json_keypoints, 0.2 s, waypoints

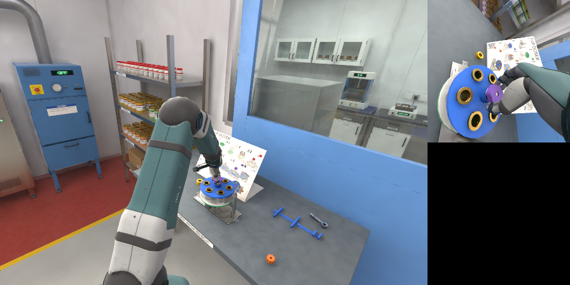R 598 -299 170, -4 -29 -96, 99 -13 0, 45, tips 15 16 124, 21 76 125, 4 76 125. Base. Camera -208 -69 729, 89 -22 -40, -22 -97 5
{"arm": {"points": [603.2, -264.2, 285.0, 566.0, -295.1, 170.4, 630.4, -303.5, 170.2], "thumb": [14.9, 16.3, 124.2], "index": [21.2, 76.3, 125.4], "middle": [3.8, 76.3, 124.8]}, "base": [0.0, 0.0, 0.000]}

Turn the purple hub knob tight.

{"arm": {"points": [603.6, -263.8, 285.0, 569.9, -295.4, 170.6, 626.9, -303.0, 170.3], "thumb": [15.4, 24.2, 122.8], "index": [20.8, 69.4, 124.5], "middle": [3.8, 72.3, 124.8]}}
